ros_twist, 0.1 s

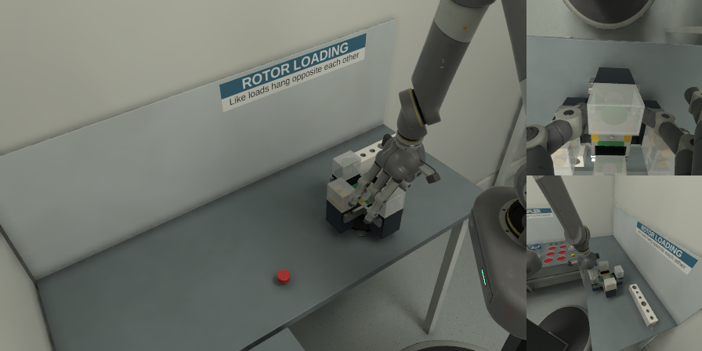R 290 -273 158, 10 -8 -99, 75 66 3, 57, tips 0 -41 175, 30 96 176, 0 40 178, -30 94 176. Base. Camera 412 621 980, 17 -74 -65, -98 -17 -6

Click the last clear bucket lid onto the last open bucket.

twist: {linear: {x: 0.000, y: 0.002, z: 0.004}, angular: {x: 0.00, y: 0.00, z: 0.00}}
gripper: {position: 0.044}
thumb: {thumb_x: 0.000, thumb_y: -0.096, thumb_z: 0.021}
index: {index_x: 0.000, index_y: 0.000, index_z: 0.000}
middle: {middle_x: 0.000, middle_y: 0.155, middle_z: 0.042}
ring: {ring_x: 0.000, ring_y: 0.000, ring_z: 0.000}
cmd_vel: {linear: {x: 0.000, y: 0.000}, angular: {z: 0.00}}
